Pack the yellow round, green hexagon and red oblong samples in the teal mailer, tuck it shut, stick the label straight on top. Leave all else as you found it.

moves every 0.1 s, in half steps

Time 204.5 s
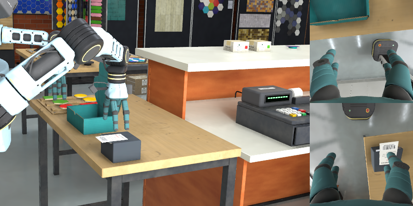C514 R471610622500600500465500594112t519434631i519566631m481566631r481434631e451537550 L406609710500600500534500406112t519566631i519434631m481434631r481566631e332551692

R497498497t500501500i500499500m500499500r500501500 L499498496t500499500i500501500m500501500r500499500
R490498510510492504500t500512500i500488500m500488500r500512500 L513500485494498491500t500488500i500512500m500512500r500488500
R476494529525478514500 L536502468485496479500
R458482560549458525500t500511500i500489500m500489500r500511500 L570500443469492463500t500489500i500511500m500511500r500489500
R444464588576442532500t500511499i500490499m500490499r500510499 L603494416453488446500t500496500i500508501m500508501r500492501
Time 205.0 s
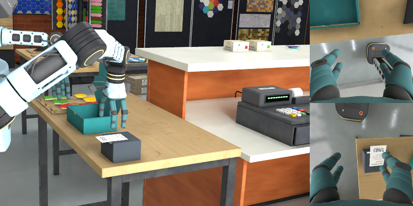C514 R467609629491598515453482587090t519447631i519554632m481554632r481446632e454539547 L413609704513599490536486408091t519553631i519446631m481446631r481554631e331554693

R446440605594436528500t500511500i500490500m500490500r500510500 L626478397441484434500t500483501i500526501m500526501r500474501
R458416608609442520500t500511500i500489500m500489500r500511500 L634458388431480430500t500493501i500510501m500510501r500490501
R482392599613454507500t500512500i500489500m500489500r500511500 L633434390427476431500t500484500i500523499m500523499r500477499
R506376586615468497500t500512500i500489500m500489500r500511500 L628414397422474434500t500509499i500488498m500488498r500512498
R536368565610486484500t500512500i500489500m500489500r500511500 L623394405417470438500
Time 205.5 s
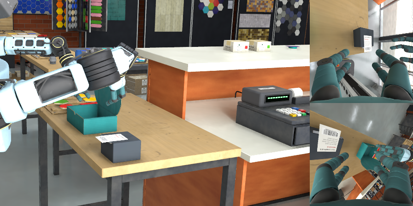C514 R461589651468564570433433531056t519466631i519538631m481538631r481462631e465553538 L441598682557568453529430434068t519544632i519461632m481461632r481539632e333563697

R565366549606502474500t500512500i500489500m500489500r500511500 L617380416413468442500
R590370526597518467500t500512500i500488500m500488500r500512500 L611366433404464448500t500504499
R613376507585532461500t500505500i500488500m500488500r500512500 L607356449394460455500
R632392483571544458500t500505500i500494500m500494500r500506500 L606356471382452468500
R648408462558554457500i500494500m500494500r500506500 L606366494370446482500r500501500
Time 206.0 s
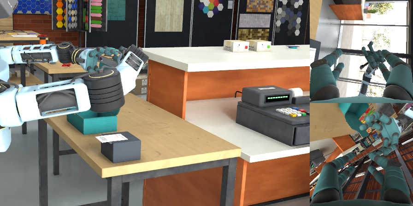C514 R479565656488521597420441503031t519477631i519524632m481524632r481476632e469564528 L462572670582513445512401495087t519552631i519449631m481449631r481551631e340573701

R632434455541552462500t500505499i500494498m500494498r500506498 L589398508381452493500
R601460457524542471500t500511496i500483494m500483494r500517494 L563440513409462502500
R568478464512532480500t500501500i500498500m500498500r500502500 L541472513436474506500
R548488469504524487500t500497501 L528488512455480508500
R544492471503522489500 L522494512459482509500
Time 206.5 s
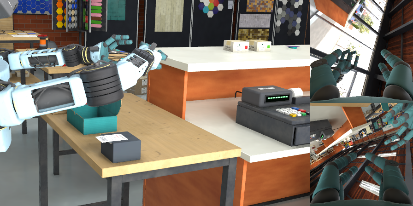C514 R501556648519502598412457518020t519481631i519518631m481518631r481482631e468559521 L477559674595486471506419559087t519552631i519449631m481449631r481552631e350578703

R544494471502522490500 L522498512463482511500
R547494471502522490500 L522500512463482514500
R563500455496530487500 L528522514449476525500
R591512430487542481500e479448498 L535556522425464546500e540476503
R616528401476554479500e441390508 L528602517409452567500e548472503
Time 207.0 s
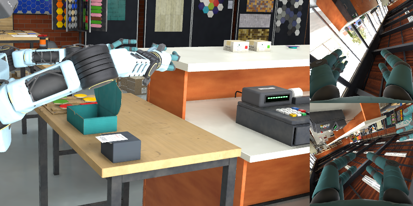C514 R515557640539501592413466537023t519480631i519520631m481520631r481481631e464548519 L483563678600496492505449586087t519552631i519449631m481449631r481552631e354575704

R624544378463558480500e433390515 L510640507406448587500
R613552370455554483500e435396519 L480656488418452594500
R593560370449546488500e453436507 L452652477434458593500
R571568378445536495500e475470491 L437634470451466587500
R551574389445526501500e489490477 L427612468462472579500
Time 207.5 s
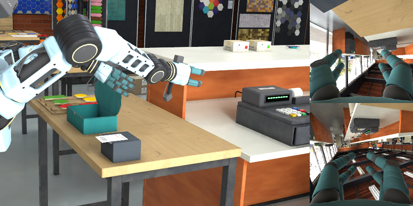C514 R536569614567522570429493570023t519480631i519520631m481520631r481480631e454533519 L477594677582556510490497599087t519552631i519449631m481449631r481552631e362570704

R534574400446516505500e498504469 L421594471469478572500
R519574408448510506500e502510467 L418580474475480566500
R505576408445502509500e502512465 L408570478478482566500
R494580405442496515500e505520456 L397562480479482568500
R483586399438488519500e512540438 L386554480481482569500
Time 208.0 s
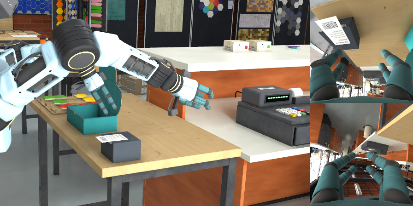C514 R540585594569550553433517572023t519480631i519520631m481520631r481480631e454535510 L458611672546589507475506597087t519552631i519449631m481449631r481552631e365569703

R464594389432476525500e519568417 L377544480484484572500
R445600381428460529500e521590404 L377534477486486572500
R424596373427446535500e512602401 L394520480488490562500
R407588370430432537500e502592414 L418510485491494548500
R390572373439420540500e488572425 L451502492495498530500
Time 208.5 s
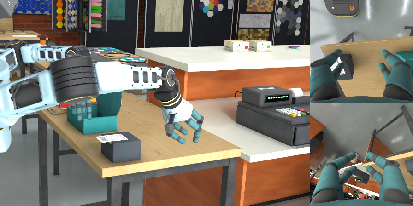C514 R527606569540584537410528535023t519480631i519520631m481520631r481480631e456551492 L435617668504600500466501594087t519552631i519449631m481448631r481552631e365569703

R381556378449412542500e481548440
R381538393461412541500e478534452
R389524407473416538500e479526462
R413510428483432531500e485520473
R437504450491450523500e490512484
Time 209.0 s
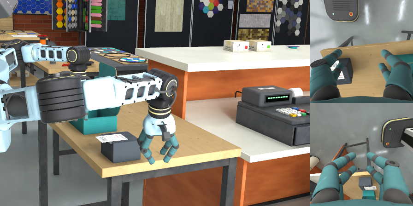C514 R504613549499596527403506475024t519480631i519520631m481520631r481480631e451559480 L433617668500600500466500594087t519552631i519449631m481448631r481552631e366568703

R462500470494470514500e496508493
R478500483497484508500e500506497
Re503506500
R494498497499496501500
hold
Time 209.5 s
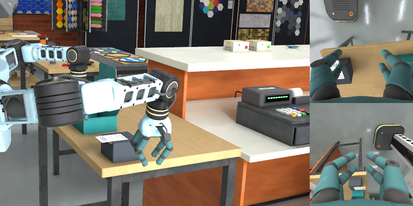C514 R500613546491596525406500465024t519480631i519520631m481520631r481480631e450561479 L434617668500600500466500594087t519552631i519449631m481448631r481552631e366568703

R499498499
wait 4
R496498499 L496500499
hold
hold
hold
L497498500
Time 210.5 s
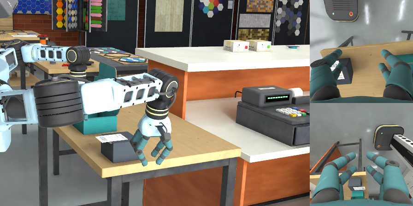C514 R500612546491597524406500465024t519480631i519520631m481520631r481480631e450561478 L433618668500600500466500594087t519552631i519449631m481448631r481552631e366568703

B500502500
B502508501
B504517502
B506526504
B507534505
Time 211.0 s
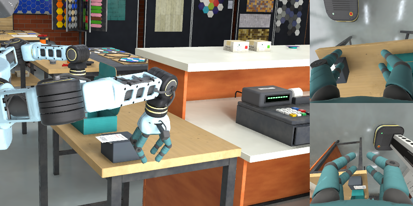C514 R499613554491596525407500464024t519480631i519520631m481520631r481480631e450561485 L432617676500600501465499594087t519552631i519449631m481448631r481552631e364568709

B509541506
B511548506
B512554507
B513560508
B514565509
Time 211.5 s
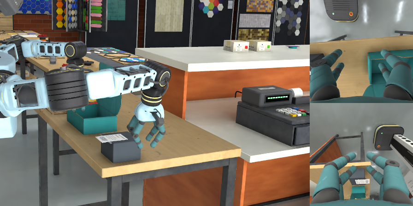C514 R496613585490597524407500462024t519480631i519520631m481520631r481480631e448561513 L425617705500600501463499593087t519552631i519449631m481448631r481552631e357568735

B515569509
B515571509
B516572509
B516573510
B516573510
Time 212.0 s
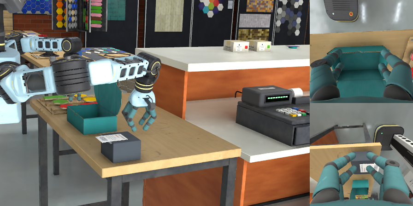C514 R490613627489597524409500459024t519480631i519520631m481520631r481480631e445561552 L415617745500600500459500591087t519552631i519449631m481448631r481552631e346568772

B515572510
B515569509
B514566509
B513561508
B512556507
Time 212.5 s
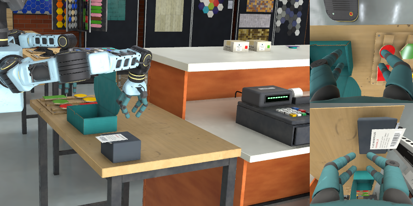C514 R483612666489597523410500456024t519480631i519520631m481520631r481480631e440561590 L404618781500600500457500590087t519552631i519449631m481448631r481552631e335568806

B511549506
B510543506
B508535505
B506527504
B504519502
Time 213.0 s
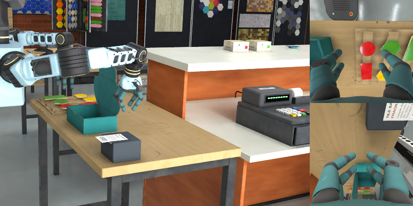C514 R478612688488597523411500454024t519480631i519520631m481520631r481480631e437561613 L398618801500600500455500589087t519552631i519449631m481448631r481552631e327568827

B502511501
hold
hold
hold
hold
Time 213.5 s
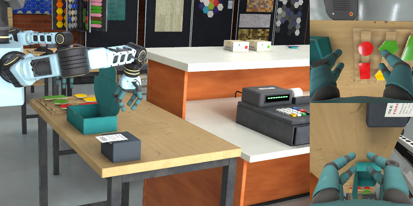C514 R478613688488597523411500454024t519480631i519520631m481520631r481480631e437561616 L398617802500600500455500589087t519552631i519449631m481448631r481552631e326568829

hold
hold
hold
hold
L503504528
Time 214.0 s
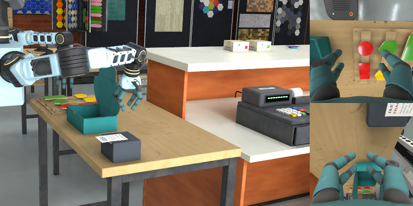C514 R478612689488597523411500454024t519480631i519520631m481520631r481480631e437561616 L398617802500600500455500589087t519552631i519449631m481448631r481552631e326568829

L508508559500498500500
L513514593
L516518613500496500500
L517520623
L518520627501496499500
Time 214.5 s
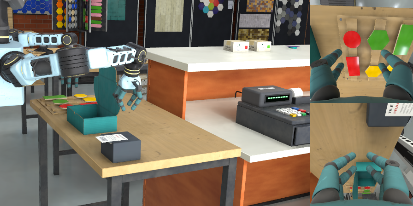C514 R478612689488597523411500454024t519480631i519520631m481520631r481480631e437561616 L401620820499600499453500589087t519552631i519449631m481448631r481552631e325570829

L518520627501496499500
L520520629
L520520629503496500500e537498500
L518520630e547494499
L520520629504496499500
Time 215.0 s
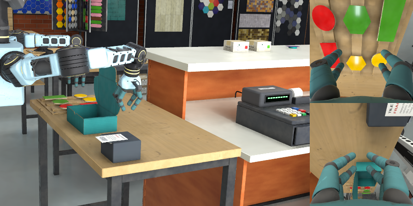C514 R478612689488597523411500454024t519480631i519520631m481520631r481480631e436561616 L406625849499600499451501587087t519552631i519449631m481448631r481552631e331571830

L518518625504496499500
L516514605
L510510582
L506508555501498499500
L504504535
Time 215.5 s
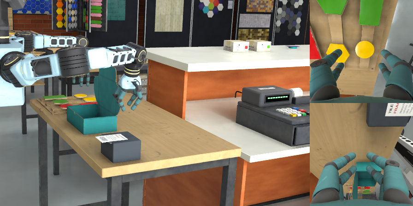C514 R478612689488597523411500454024t519480631i519520631m481520631r481480631e436561616 L409628868500600499449501586087t519552631i519449631m481448631r481552631e342571828

hold
hold
hold
hold
L497524503503500500500t500495500i500505500m500505500r500495500
L494550506
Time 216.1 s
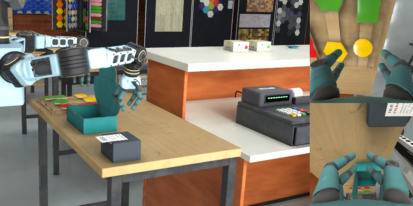C514 R478612689488597523411500454024t519480631i519520631m481520631r481480631e436561616 L409629870500600500449500586086t519551631i519449631m481449631r481551631e344572828

L493570507t500495500i500505500m500505500r500495500
L494574506t500495500i500505500m500505500r500495500
L496570501i500505500m500505500r500495500
L497560500t500486500i500521499m500521499r500479499
L499538499t500494500i500508500m500508500r500492500
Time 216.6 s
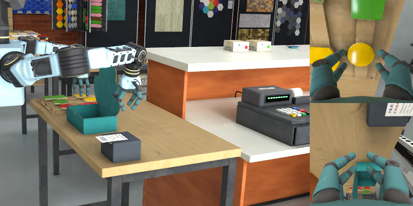C514 R478612689488597523411500454024t519480631i519520631m481520631r481480631e436561616 L408643871500600500449500586066t519542631i519459631m481459631r481541631e345577828

L499518499t500501500i500498500m500498500r500502500
Lt500506500i500492500m500491500r500508500
Lt500505500i500493500r500507500
Lt500502500i500497500m500497500r500503500
hold
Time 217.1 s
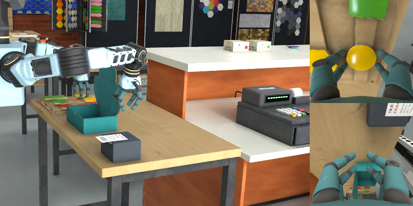C514 R478612689488597523411500454024t519480631i519520631m481520631r481480631e436561616 L409646871500600500449500586071t519543631i519456631m481457631r481543631e346579828

hold
hold
L499496496
hold
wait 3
Lt500495500i500505500m500505500r500495500
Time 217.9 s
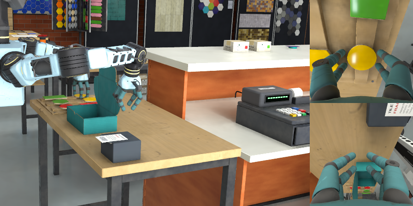C514 R478612689488597523411500454024t519480631i519520631m481520631r481480631e436561616 L409646871500600500449500586070t519543631i519457631m481457631r481543631e345578828

hold
Lt500495500i500505500m500505500r500495500
Lt500495500i500505500m500505500r500495500
Lt500495500i500505500m500505500r500495500
Lt500495500i500505500m500505500r500495500
Lt500501500i500499500m500501500r500495500
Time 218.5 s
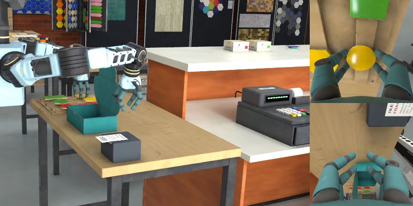C514 R478612689488597523411500454024t519480631i519520631m481520631r481480631e436561616 L409646871500600500449500586058t519537631i519462631m481463631r481537631e345578828

Lt500497500i500505500m500505500
Lt500493499i500511499m500511499r500490499
Lt500489498i500518497m500517497r500485497
L497482497r500485497
Re501500501 L497452491e493476501
L498432466
L498432429i500515498
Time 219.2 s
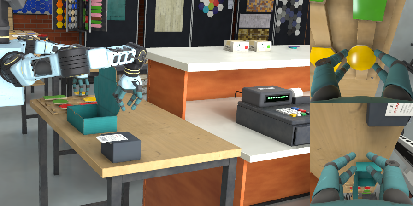C514 R478612689488597523411500454024t519480631i519520631m481520631r481480631e436561616 L409640869500600501449500586055t519535631i519464631m481465631r481535631e343575828

L498448390500502500500
L499462367
L497472354500504500500
L497476351
L497480349e480490500
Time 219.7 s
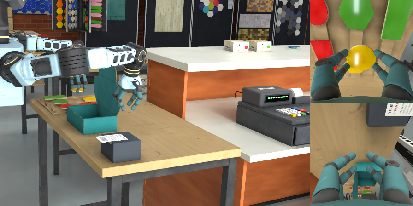C514 R478612689488597523411500454024t519480631i519520631m481520631r481480631e437561616 L408632844500600502451498587055t519535631i519464631m481465631r481535631e332573830

L497480349497502500500e496486499
L499480350496504501500
L499480350
L507482350
L516486350497502500500
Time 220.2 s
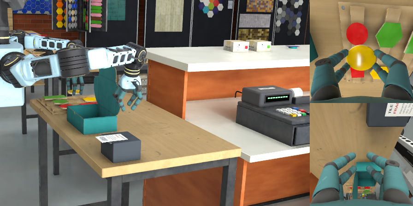C514 R478612689488597523411500454024t519480631i519520631m481520631r481480631e437561616 L408628814500600502452499588055t519535631i519464631m481465631r481535631e333570829

L530490353
L544496356497504500500e599482481
L557498361e616480470
L562500364e621480460
L567502365
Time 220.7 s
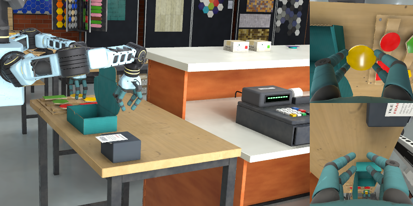C514 R478613689488597523411500454024t519480631i519520631m481520631r481480631e437561616 L417627785500600501454499589055t519535631i519464631m481465631r481535631e353567825

L568502366499502499500
L569502365
L569502365
L565502372e603500413
L556502386e584500417
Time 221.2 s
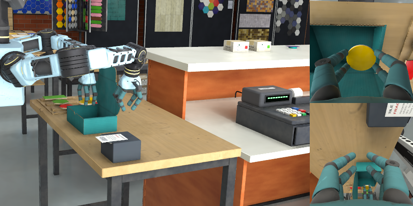C514 R478613689488597523411500454024t519480631i519520631m481520631r481480631e437561616 L430627761499600502455498589055t519535631i519464631m481465631r481535631e377566810

L542500414e562496431
L523500449e536500457
hold
L500500494
hold
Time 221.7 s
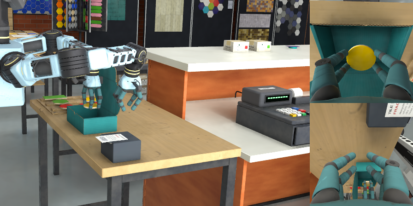C514 R478613688488597523411500454024t519480631i519520631m481520631r481480631e437561616 L437628748500600501455499589055t519535631i519464631m481465631r481535631e384565802

hold
hold
hold
L497500503
hold
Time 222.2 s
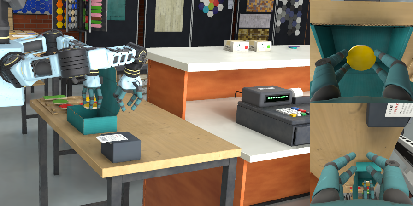C514 R478613688488597523411500454024t519480631i519520631m481520631r481480631e436561616 L437628747500600501455499589055t519535631i519464631m481465631r481535631e384565802

hold
hold
hold
L499530504500502500500
L500560506
L499592507
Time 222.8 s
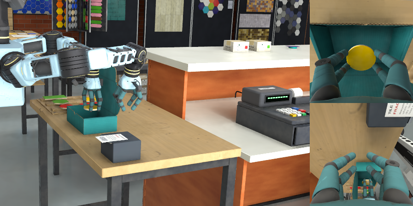C514 R478613688488597523411500454024t519480631i519520631m481520631r481480631e437561616 L438632748500600501455499589055t519535631i519464631m481465631r481535631e384567802

L499602504
L497592503
L497570503
L497540503
hold
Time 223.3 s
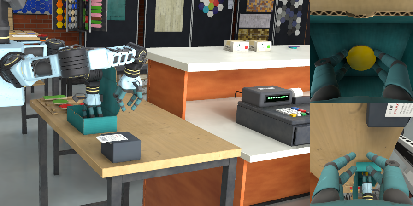C514 R478613688488597523411500454024t519480631i519520631m481520631r481480631e436561616 L438648749500600501455499589055t519535631i519464631m481465631r481535631e385576802

hold
L497506500
hold
hold
Lt500495499i500507499m500507499r500492499
L497498500t500499500i500499500m500499500r500499500e501494499
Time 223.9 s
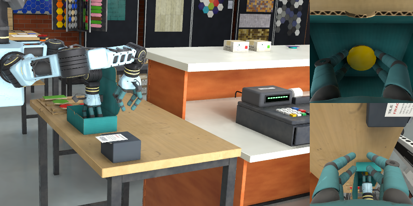C514 R478613688488597523411500454024t519480631i519520631m481520631r481480631e437561616 L438649749500600500455500589055t519536630i519464631m481465631r481535631e385576802

L497472500t500502500i500497500m500498500r500502500e500480497
Re500498500 L497440500t500504500i500496500m500496500r500504500e496466501
L494402506t500510500i500490500m500489500r500511500e490450507
L489380514t500521500i500480500m500479500r500521500
L471394542t500517500i500484500m500482500r500518500
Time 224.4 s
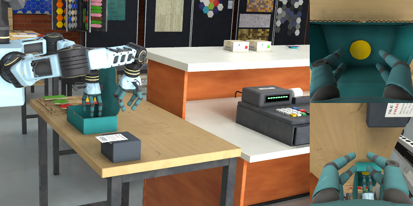C514 R478613688488597523411500454024t519480631i519520631m481520631r481480631e436561616 L437634750501600501455500589085t519552631i519450631m481451631r481550631e384569803

L454420570t500510500m500489500r500511500
L440454598
L431478612
L425492618e397498575
L425498618
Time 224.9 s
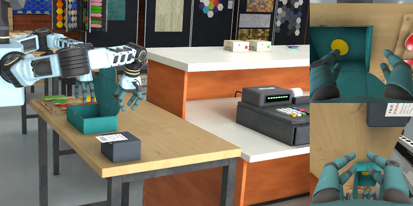C514 R478613689488597523411500454024t519480631i519520631m481520631r481480631e437561616 L427626767501600500455500590097t519557631i519444631m481444631r481556631e368566817

L425500618
L425500618
L424502619
L424502619
L425504621
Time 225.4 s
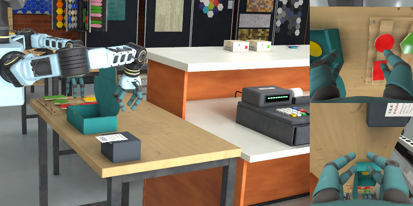C514 R478612689488597523411500454024t519480631i519520631m481520631r481480631e437561616 L411626794501600500456500590097t519557631i519444631m481444631r481556631e344568828

L427504619
L425506618e395516504
L425508618501502501500
L425510618
L427512617
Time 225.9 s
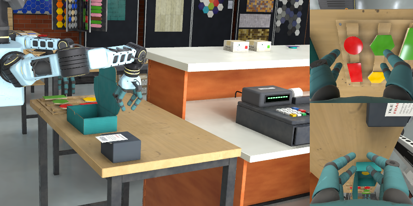C514 R478612689488597523411500454024t519480631i519520631m481520631r481480631e437561616 L396627818501600500456500590097t519557631i519444631m481444631r481556631e322572829

L437512598
L450508577
L465504553
L477502534
hold
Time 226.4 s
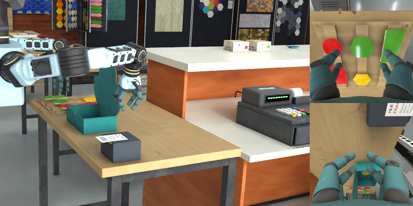C514 R478612689488597523411500454024t519480631i519520631m481520631r481480631e437561616 L388629832501600500456500590097t519557631i519444631m481444631r481556631e312575827

hold
L496500501
L497500500
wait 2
L497524497t500495500i500506500m500505500r500495500
L496550496499498501500
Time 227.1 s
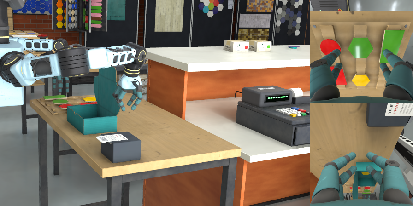C514 R478612689488597523411500454024t519480631i519520631m481520631r481480631e437561616 L388631833500600501456499590092t519555631i519446631m481445631r481555631e311575827

L496570496t500495500i500506500
L497574497t500495500i500505500m500505500r500495500
L497568497t500495500m500505500r500495500
L497558497i500505501
L497538497t500493501i500511501m500510501r500490501
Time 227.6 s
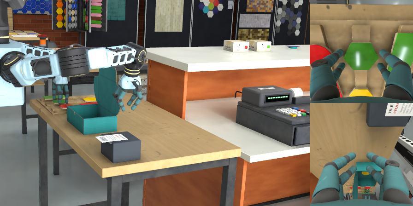C514 R478612689488597523411500454024t519480631i519520631m481520631r481480631e437561616 L387645832499600500456500590078t519548631i519453631m481452631r481548631e312577827

L499520499t500499500i500501500m500501500r500499500
L499506499i500498500
Li500495499
hold
hold
hold
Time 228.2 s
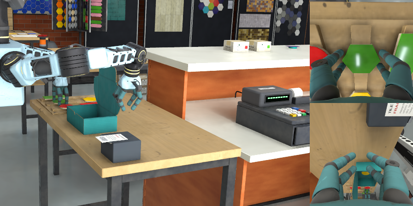C514 R478612689488597523411500454024t519480631i519520631m481520631r481480631e437561616 L387646832500600500455500590079t519547631i519452631m481453631r481547631e312578827

hold
L500498497
hold
hold
L499498499
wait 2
Lt500495500i500506500m500505500r500495500
hold
Lt500495500i500506500m500505500
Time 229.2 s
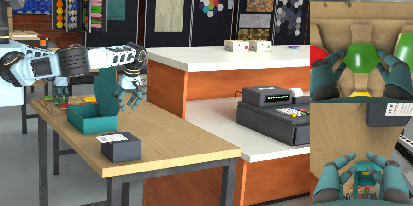C514 R478612689488597523411500454024t519480631i519520631m481520631r481480631e437561616 L387646832500600500455500590072t519544631i519456631m481456631r481544631e312578828

Lt500495500i500506500m500505500r500495500
Lt500495500i500506500m500505500r500495500
Lt500499500i500501500m500501500r500499500
Lt500496500i500507500m500507500r500494500
Lt500492499i500513499m500513499r500488499
Lt500489500i500518499m500517499r500484499
Lr500484499
L500482497
L500454494t499490499
